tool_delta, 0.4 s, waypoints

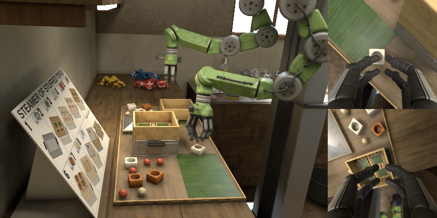R 53 397 1577, 0 100 1, 19 0 98, 12, tips 18 -14 147, 18 14 146, -18 14 147, -18 -14 147. L 163 519 1108, -9 97 -24, -75 10 66, 12, tips 18 14 146, 18 -14 147, -18 -14 147, -18 14 146. Base. Camera 1369, 1 34 94, 100 -4 0

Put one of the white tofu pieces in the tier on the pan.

R500500500500500500501t500500500i500500501m500501500r500499500 L492504531501500500499i500500500m500499500r500500500 B500500500
